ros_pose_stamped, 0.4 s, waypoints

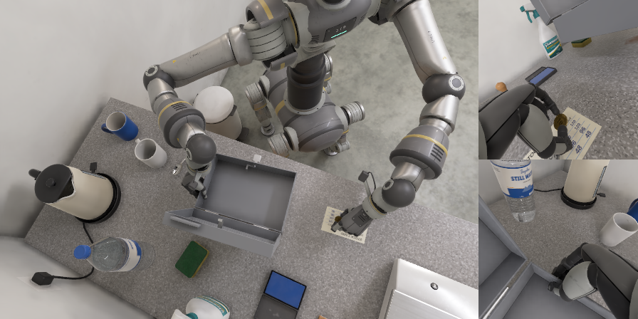R 440 -539 1033, 52 7 -85, -51 -78 -38, 0, tips 13 32 104, 18 43 106, 3 46 106, -11 45 101, -24 42 91. L 644 -198 943, -20 -23 -95, -42 90 -13, 11, tips 14 -22 91, 15 -54 93, 5 -38 54, -9 -35 49, -18 -35 44. Camera 710 -380 1861, -37 -2 -93, 36 92 -16
right_pose: {position: {x: 0.4395, y: -0.5393, z: 1.0333}, orientation: {x: -0.910, y: 0.311, z: -0.245, w: 0.123}}
right_gripper: {position: 0.0000}
right_thumb: {thumb_x: 0.0125, thumb_y: 0.0324, thumb_z: 0.1037}
right_index: {index_x: 0.0179, index_y: 0.0435, index_z: 0.1055}
right_middle: {middle_x: 0.0030, middle_y: 0.0462, middle_z: 0.1057}
right_ring: {ring_x: -0.0113, ring_y: 0.0454, ring_z: 0.1012}
right_little: {little_x: -0.0242, little_y: 0.0417, little_z: 0.0915}
left_pose: {position: {x: 0.6437, y: -0.1981, z: 0.9434}, orientation: {x: 0.205, y: -0.967, z: 0.094, w: 0.122}}
left_gripper: {position: 0.0112}
left_thumb: {thumb_x: 0.0143, thumb_y: -0.0222, thumb_z: 0.0910}
left_index: {index_x: 0.0147, index_y: -0.0540, index_z: 0.0926}
left_middle: {middle_x: 0.0051, middle_y: -0.0379, middle_z: 0.0542}
left_ring: {ring_x: -0.0088, ring_y: -0.0351, ring_z: 0.0487}
left_little: {little_x: -0.0182, little_y: -0.0347, little_z: 0.0436}

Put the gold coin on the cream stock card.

right_pose: {position: {x: 0.4382, y: -0.5377, z: 1.0372}, orientation: {x: -0.904, y: 0.313, z: -0.252, w: 0.143}}
right_thumb: {thumb_x: 0.0190, thumb_y: 0.0694, thumb_z: 0.0816}
right_index: {index_x: 0.0149, index_y: 0.0192, index_z: 0.0909}
right_middle: {middle_x: 0.0047, middle_y: 0.0265, middle_z: 0.0932}
right_ring: {ring_x: -0.0100, ring_y: 0.0385, ring_z: 0.0978}
right_little: {little_x: -0.0222, little_y: 0.0367, little_z: 0.0895}
left_pose: {position: {x: 0.6427, y: -0.1971, z: 0.9278}, orientation: {x: 0.205, y: -0.967, z: 0.093, w: 0.121}}
left_gripper: {position: 0.0000}
left_thumb: {thumb_x: 0.0143, thumb_y: -0.0262, thumb_z: 0.0889}
left_index: {index_x: 0.0157, index_y: -0.0475, index_z: 0.0899}
left_middle: {middle_x: 0.0052, middle_y: -0.0374, middle_z: 0.0545}
left_ring: {ring_x: -0.0089, ring_y: -0.0352, ring_z: 0.0485}
left_little: {little_x: -0.0178, little_y: -0.0339, little_z: 0.0442}
